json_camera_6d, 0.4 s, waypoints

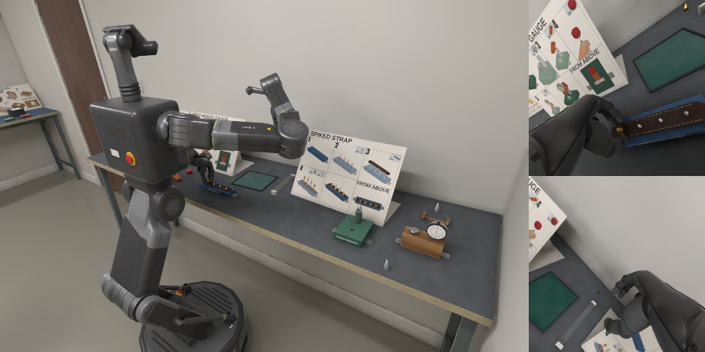R 63 -217 1291, 7 88 46, 36 -45 81, 47, tips 15 16 125, 24 78 125, 7 78 125, -10 41 66, -22 40 59. L -276 17 1453, 7 89 45, -36 45 -82, 22, tips 15 -28 124, 24 -65 125, 6 -66 125, -10 -40 66, -22 -39 59. Base. Camera 699, -7 -89 -45
{"right": {"position": [0.063, -0.217, 1.291], "rotation": [-0.929, -0.111, 0.352, 0.362, -0.454, 0.814], "gripper": 0.047, "thumb": [0.015, 0.016, 0.125], "index": [0.024, 0.078, 0.125], "middle": [0.007, 0.078, 0.125], "ring": [-0.010, 0.041, 0.066], "little": [-0.022, 0.040, 0.059]}, "left": {"position": [-0.276, 0.017, 1.453], "rotation": [0.932, 0.103, -0.348, -0.356, 0.447, -0.820], "gripper": 0.022, "thumb": [0.015, -0.028, 0.124], "index": [0.024, -0.065, 0.125], "middle": [0.006, -0.066, 0.125], "ring": [-0.010, -0.040, 0.066], "little": [-0.022, -0.039, 0.059]}, "base": [0.000, 0.000, 0.000]}

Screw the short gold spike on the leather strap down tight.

{"right": {"position": [0.064, -0.217, 1.291], "rotation": [-0.926, -0.114, 0.360, 0.371, -0.452, 0.811], "gripper": 0.047, "thumb": [0.015, 0.016, 0.125], "index": [0.024, 0.078, 0.125], "middle": [0.007, 0.078, 0.125], "ring": [-0.010, 0.041, 0.066], "little": [-0.021, 0.040, 0.059]}, "left": {"position": [-0.276, 0.017, 1.452], "rotation": [0.931, 0.108, -0.350, -0.360, 0.448, -0.818], "gripper": 0.013, "thumb": [0.015, -0.032, 0.124], "index": [0.024, -0.060, 0.125], "middle": [0.006, -0.061, 0.125], "ring": [-0.010, -0.040, 0.065], "little": [-0.021, -0.039, 0.059]}, "base": [0.001, 0.000, 0.000]}
